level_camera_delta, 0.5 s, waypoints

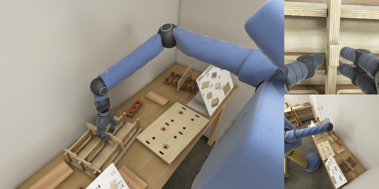R -248 953 714, -4 100 -5, -55 -6 -84, 26, tips 0 -25 176, 15 23 178, -15 24 178. Base. Camera 1083, -3 67 74, 100 5 0

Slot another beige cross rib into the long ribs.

R469460520505498495499t500499500i500500500m500501500 B500500500
